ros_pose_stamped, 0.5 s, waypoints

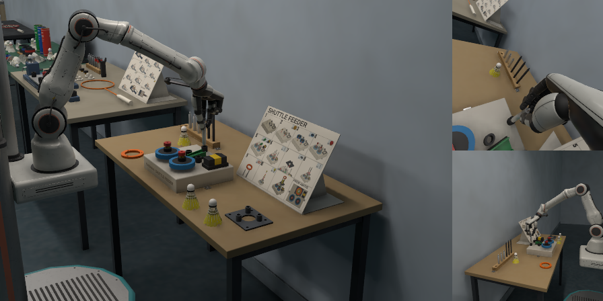R 656 -57 179, 3 2 -100, 80 60 4, 5, tips 21 53 177, 34 79 178, 8 79 178, -14 61 80, -31 59 72. Base. Camera -409 -1990 875, 49 80 -35, 86 -52 0
pose: {position: {x: 0.6560, y: -0.0570, z: 0.1792}, orientation: {x: 0.445, y: 0.895, z: 0.016, w: 0.008}}
gripper: {position: 0.0049}
thumb: {thumb_x: 0.0210, thumb_y: 0.0527, thumb_z: 0.1765}
index: {index_x: 0.0336, index_y: 0.0789, index_z: 0.1784}
middle: {middle_x: 0.0085, middle_y: 0.0790, middle_z: 0.1780}
ring: {ring_x: -0.0142, ring_y: 0.0611, ring_z: 0.0796}
little: {little_x: -0.0314, little_y: 0.0593, little_z: 0.0724}
base: {forward: 0.0000, left: 0.0000, turn_left: 0.000}

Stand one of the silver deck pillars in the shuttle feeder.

pose: {position: {x: 0.6571, y: -0.0549, z: 0.1740}, orientation: {x: 0.445, y: 0.895, z: 0.016, w: 0.008}}
gripper: {position: 0.0000}
thumb: {thumb_x: 0.0233, thumb_y: 0.0632, thumb_z: 0.1736}
index: {index_x: 0.0318, index_y: 0.0710, index_z: 0.1755}
middle: {middle_x: 0.0085, middle_y: 0.0769, middle_z: 0.1775}
ring: {ring_x: -0.0143, ring_y: 0.0614, ring_z: 0.0792}
little: {little_x: -0.0309, little_y: 0.0592, little_z: 0.0724}
base: {forward: 0.0000, left: 0.0001, turn_left: 0.000}
